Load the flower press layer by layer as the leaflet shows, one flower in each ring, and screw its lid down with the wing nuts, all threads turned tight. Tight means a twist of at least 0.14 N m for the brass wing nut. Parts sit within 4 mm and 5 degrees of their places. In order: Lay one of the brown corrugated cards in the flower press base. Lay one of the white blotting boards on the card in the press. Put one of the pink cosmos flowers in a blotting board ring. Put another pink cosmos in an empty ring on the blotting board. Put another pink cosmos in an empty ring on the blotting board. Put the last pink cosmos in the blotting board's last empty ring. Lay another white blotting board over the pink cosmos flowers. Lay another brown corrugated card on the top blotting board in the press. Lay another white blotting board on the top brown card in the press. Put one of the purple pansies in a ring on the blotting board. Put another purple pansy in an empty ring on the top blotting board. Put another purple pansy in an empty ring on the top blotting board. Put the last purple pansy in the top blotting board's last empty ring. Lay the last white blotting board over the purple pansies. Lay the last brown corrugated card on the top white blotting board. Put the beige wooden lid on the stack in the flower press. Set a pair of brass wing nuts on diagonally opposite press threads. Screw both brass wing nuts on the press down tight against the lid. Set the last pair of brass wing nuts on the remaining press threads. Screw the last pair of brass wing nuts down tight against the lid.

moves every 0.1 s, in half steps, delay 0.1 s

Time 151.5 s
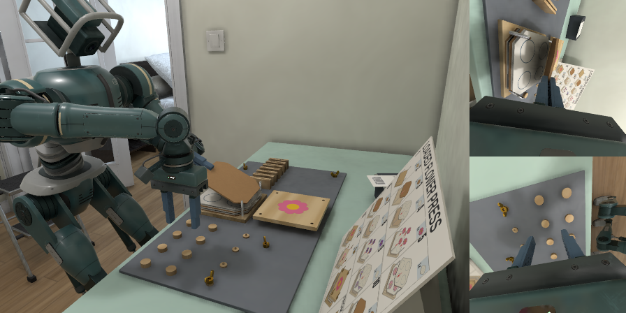C519 R469598417499600500409499542053e395534411 L481591480582543463538410481003e455602564

L503502499
hold
L500502500
L495518502
L490534504
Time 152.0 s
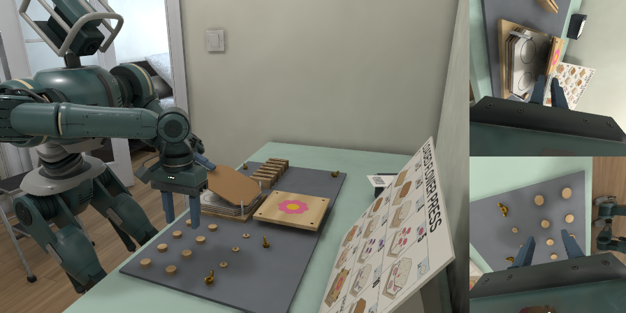C519 R469598417499600500409499542053e395534411 L482592479582543462538410481014e455602564

L489538506
L491536505
L490530502
L489518506
L473504517
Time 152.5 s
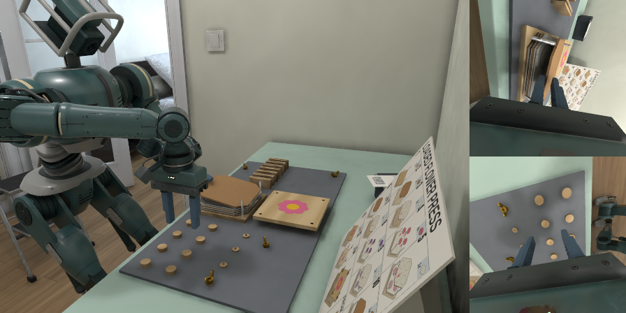C519 R469598417499600500409499542053e395534411 L479601481582543462538410481014e452606568

L463490528501500503500
L482478534507498514500e507494499
R502500505500500500540 L510472534513498527500
R519502527500500500540 L526468532517500533500
R539504553500500500540 L530468532516500535500
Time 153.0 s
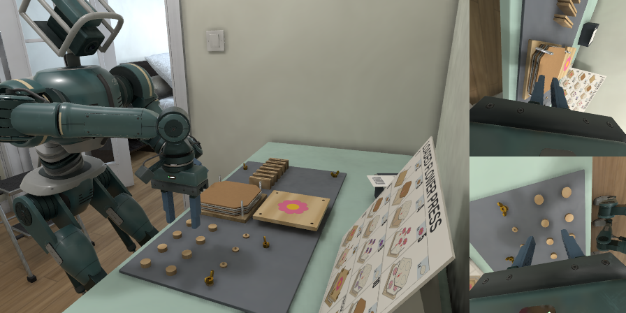C519 R470598418499600500409499542057e395534411 L476597489576556466550417476014e452606569

R551506571500500500535 L534474527516500535500
R557506578 L537484520516500535540e525470480
R558506580 L543494511515500532540e544452492
R556506579 L549504507515500532540e554440505
R552506573500500500500 L553510502516500535540e548440505
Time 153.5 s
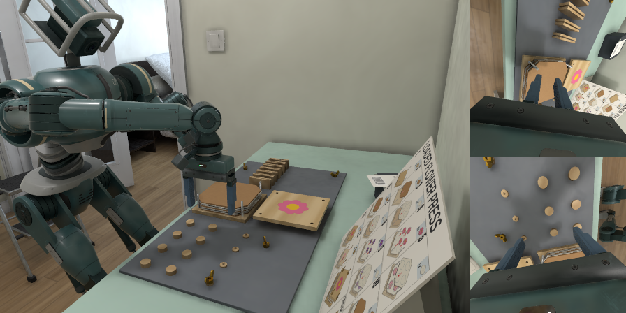C519 R484599438499600500409499542096e409535422 L486592494553581476573442465030e460597565

R544504561 L553514498516500535540e541440500
R526502537 L554516496515500532540e538438498
L555516499515500532540e535436495
L555516499517500533535e530432486
L554516496516500535500e523428475
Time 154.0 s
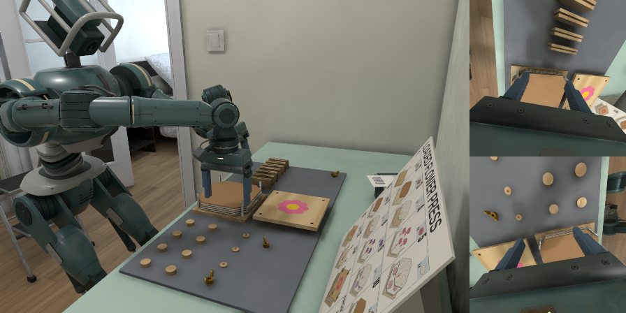C519 R492600449499600500409499542096e419536433 L501596494524597490587474459075e471580564

L553514498515500532500e515432465
L550512499514500530500e503440451
L530508500508500518500
R500500500
hold
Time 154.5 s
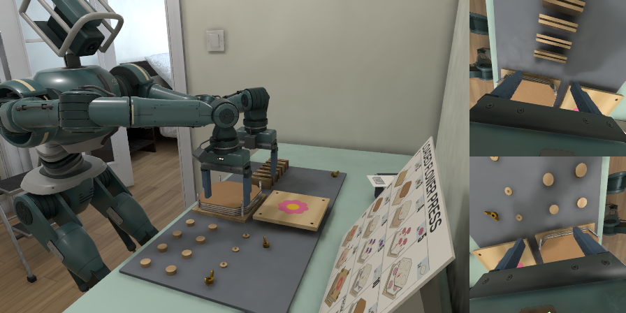C519 R492600448499600500409499542096e419537432 L513598493499600501590501457096e474563555

hold
hold
B508499500
B522499500
B537499500
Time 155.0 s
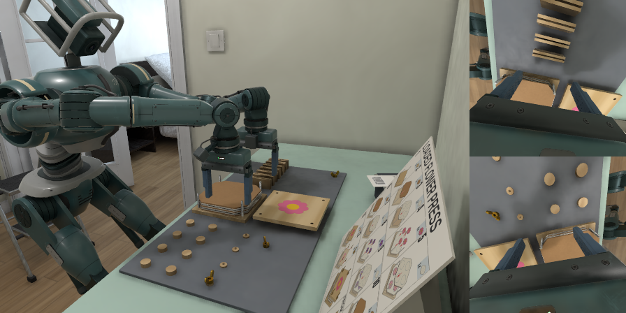C519 R493600448500600500409500541096e420537432 L514598493501600500590500457096e475564554

B549499500
B554498500
B553498500
B545499499
B533499499
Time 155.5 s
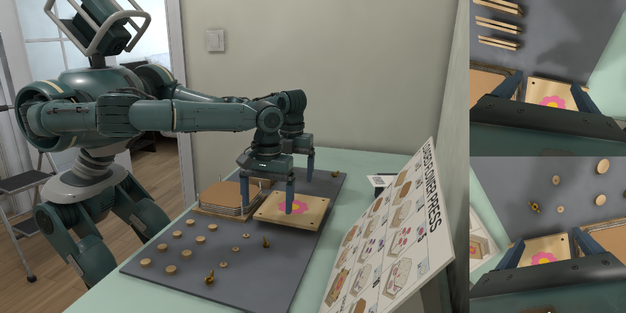C519 R518600435499600500409499542096e442537421 L539599481500600501590500457096e498564543

B517499500
L497496501500500500500
hold
hold
hold
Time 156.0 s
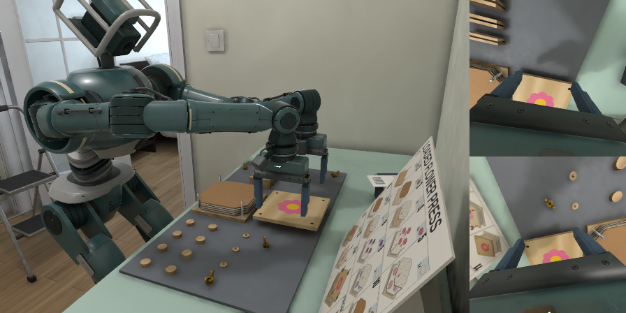C519 R523600433499600500409499542096e451537417 L544598478500600501590500457096e506563539

hold
hold
R501524503 L500522500
R504546506498500499500 L502544501498500499500
R503552508 L501550498
R502544505 L499542497
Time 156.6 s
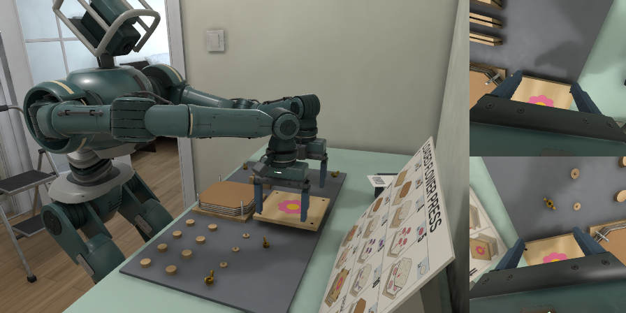C519 R524605433499600500409500542096e451539417 L544603478500600500590500457096e506566539

R501540503 L497538497
R503534503 L499532497
R503520508 L497518492
R504506510 L496506490
R506500511 L494500489
